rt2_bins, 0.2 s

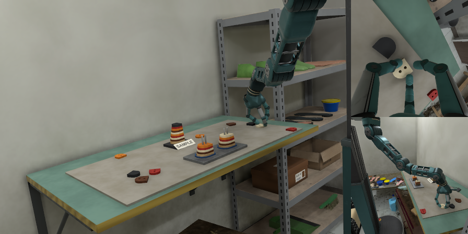R 532 -387 33, -6 -37 -93, -93 -31 19, 33, tips 0 -27 152, 16 9 149, -25 14 153. Base. Camera -428 905 409, 77 -61 -20, -64 -76 -11

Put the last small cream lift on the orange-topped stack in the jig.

0 127 133 142 128 128 128 223 128 127 129 128 128 128 128 128 128 128 128 128
